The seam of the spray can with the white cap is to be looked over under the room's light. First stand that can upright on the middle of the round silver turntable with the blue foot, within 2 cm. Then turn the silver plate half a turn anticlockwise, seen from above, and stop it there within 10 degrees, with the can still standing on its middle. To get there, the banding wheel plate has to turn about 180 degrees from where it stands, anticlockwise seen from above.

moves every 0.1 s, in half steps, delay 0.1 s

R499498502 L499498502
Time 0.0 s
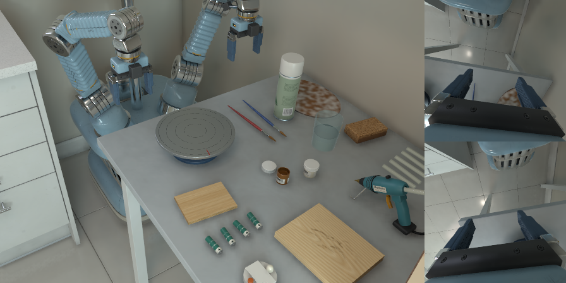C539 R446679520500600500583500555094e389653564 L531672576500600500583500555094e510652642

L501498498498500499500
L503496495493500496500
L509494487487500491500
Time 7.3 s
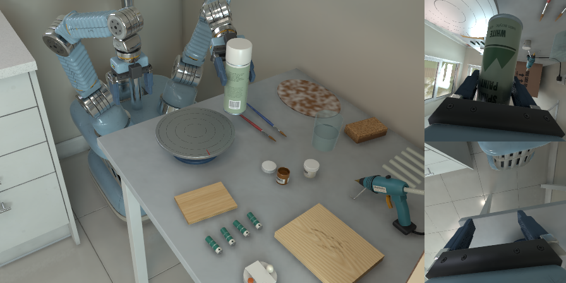C539 R446679520500600500583500555094e389653564 L519650498523541412597500525068e506655625

L404496446498520499500
L409500449498518499500
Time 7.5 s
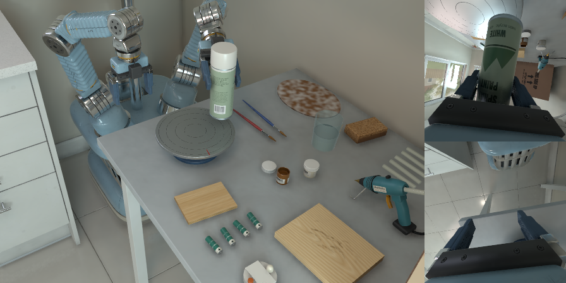C539 R446679520500600500583500555094e389653565 L509650492517541410598499518068e504656619

L421510456500516500500
L441520469499512502500
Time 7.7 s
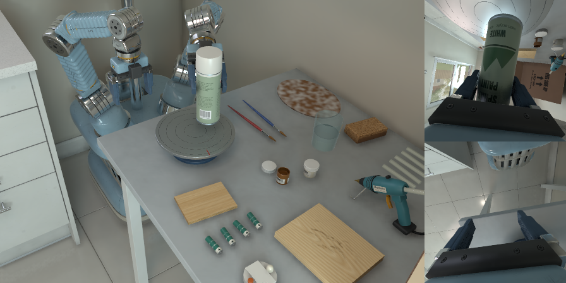C539 R446679520500600500583500555094e389653565 L500650486511541409599499512068e501658613

L468522484
L484518495
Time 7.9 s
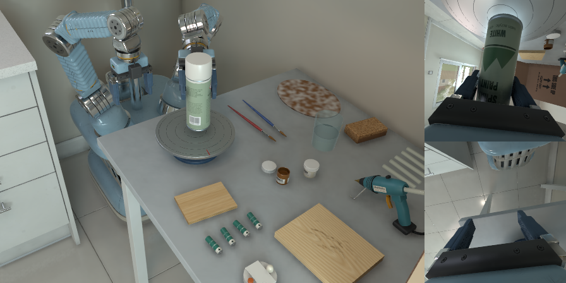C539 R446679520500600500583500555094e389653565 L494653483508541409600500508068e499660610

L497508501500502500500
L501500503
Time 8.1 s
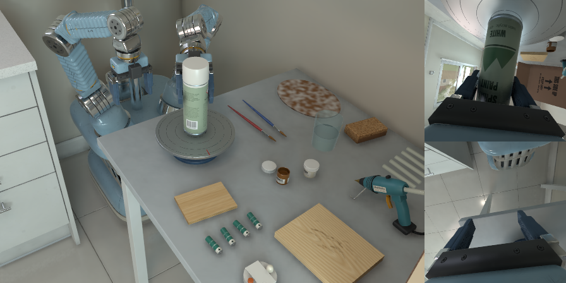C539 R446679520500600500583500555094e389653565 L493655482507541409600500508068e499660610

hold
hold
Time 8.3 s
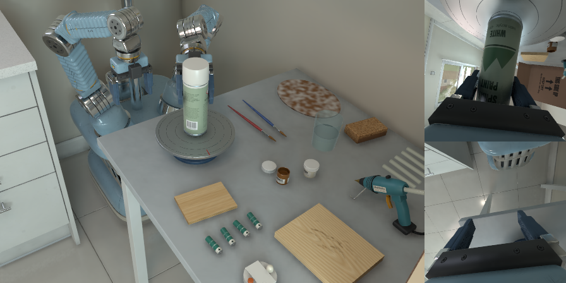C539 R446679520500600500583500555094e389653565 L493655482507541409600500507068e500660610

hold
hold
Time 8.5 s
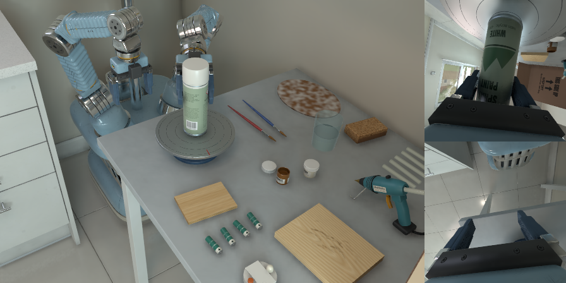C539 R446679520500600500583500555094e389653565 L493655482507541409600500507068e500660610

hold
L502494504
hold
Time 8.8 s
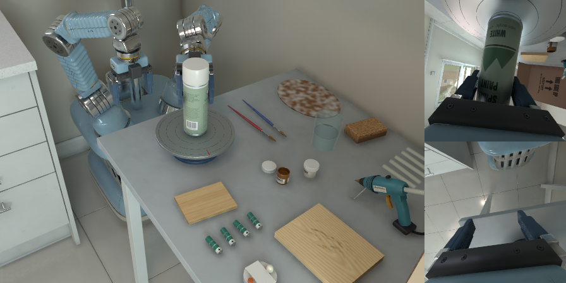C539 R446679520500600500583500555094e389653565 L493655482507541409600500507068e500660610

hold
hold
